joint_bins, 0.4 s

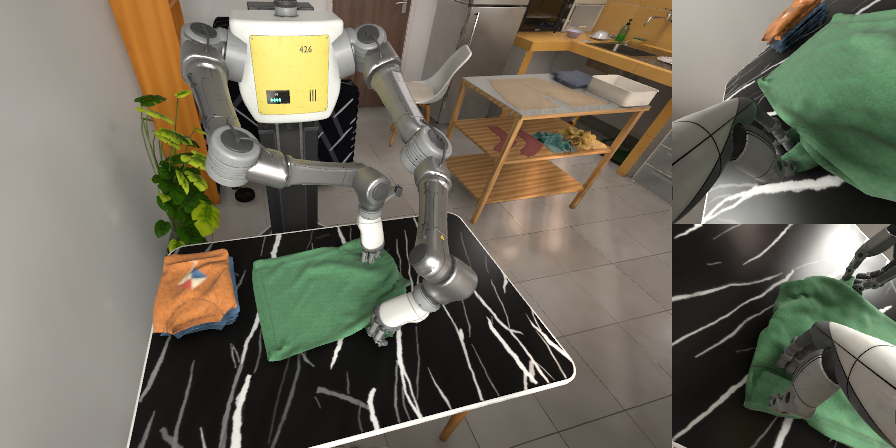R joints 75 8 -94 93 64 -74 105, 468 167 763, -50 0 -87, 87 0 -50, 40, tips 14 23 134, 25 79 136, 7 79 135, -12 79 131. L joints 61 23 -53 42 98 -68 -75, 743 128 747, 0 0 -100, 0 100 0, 11, tips 16 -35 135, 25 -63 136, 6 -62 136, -11 -62 132. Torso joints 716. Base. Camera 1094 -113 1461, -71 20 -67, 23 97 4

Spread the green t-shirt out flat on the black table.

128 128 128 128 128 128 128 98 128 128 128 128 128 128 128 128 128 128 128 128 128 128 128 128 128 128 128 1 129 122 128 128 134 128 128 134 128 128 133 128 128 128 128 128
